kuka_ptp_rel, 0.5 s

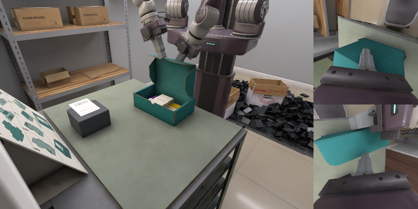R joints -13 15 29 99 45 38 -21, 419 -5 260, 1 45 -89, 3 89 45, 0. L joints -14 10 39 114 75 31 -58, 329 8 206, -1 -50 -86, 3 86 -50, 0. Torso joints 853. Base. Camera 966 422 449, -66 -55 -51, -64 77 1

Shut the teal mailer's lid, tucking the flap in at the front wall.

R: PTP_REL {A1 1.81, A2 14.56, A3 -1.56, A4 -13.55, A5 -0.71, A6 0.86, A7 -1.14}
L: PTP_REL {A1 1.85, A2 10.42, A3 -4.59, A4 -9.31, A5 -6.73, A6 1.68, A7 5.82}
